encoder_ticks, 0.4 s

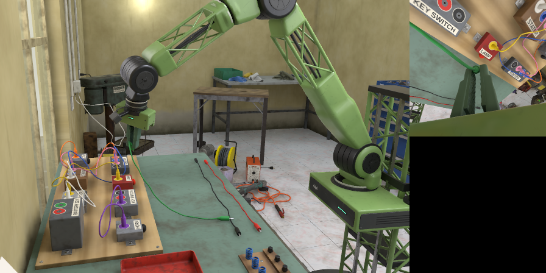R joints -10 34 91 -18 53 -39, 899 81 1022, 11 -23 -97, 85 -49 21, 10. Torso joints 550. Base. Camera 882 1216 1374, -18 -95 -27, -98 18 2
1939,2431,3085,1843,2647,1603,10,550,0,0,2048

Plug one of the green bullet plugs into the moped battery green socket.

1919,2466,2989,1976,2627,1631,0,550,0,0,2048
